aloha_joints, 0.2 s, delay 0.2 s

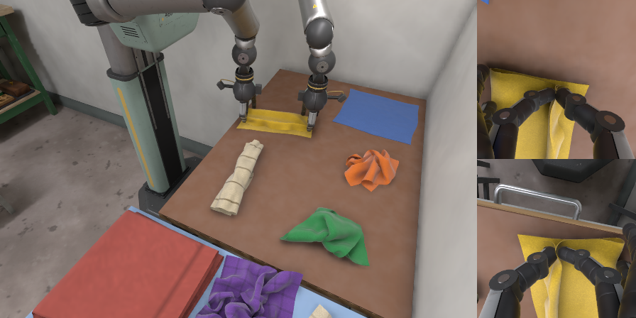R joints 102 2 -122 117 -57 -3 95, 355 3 823, 1 -1 -100, -28 96 -1, 0, tips 0 -8 145, 23 78 145, 0 9 146, -23 78 145. L joints 98 7 -126 77 -58 15 -91, 581 53 823, 1 0 -100, 28 -96 0, 0, tips 0 8 145, 23 -78 145, 0 -8 146, -23 -77 145. Torso joints 722. Base. Camera 725 -750 1429, -34 63 -70, 89 45 -2
[1.716, 0.114, -2.191, 1.345, -1.007, 0.258, -1.595, 0.00, 0.000, 0.008, 0.145, 0.023, -0.078, 0.145, 0.000, -0.008, 0.146, -0.023, -0.077, 0.145, 1.774, 0.030, -2.131, 2.039, -1.001, -0.059, 1.656, 0.00, 0.000, -0.008, 0.145, 0.023, 0.078, 0.145, 0.000, 0.009, 0.146, -0.023, 0.078, 0.145, 0.722, 0.000, 0.000, 0.000]

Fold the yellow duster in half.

[1.715, 0.109, -2.191, 1.339, -1.008, 0.260, -1.594, 0.16, 0.000, 0.022, 0.145, 0.023, -0.098, 0.133, 0.000, -0.021, 0.146, -0.023, -0.101, 0.131, 1.775, 0.040, -2.135, 2.045, -1.000, -0.063, 1.650, 0.23, 0.000, -0.028, 0.145, 0.023, 0.098, 0.132, 0.000, 0.026, 0.147, -0.023, 0.100, 0.132, 0.722, 0.000, 0.000, 0.001]
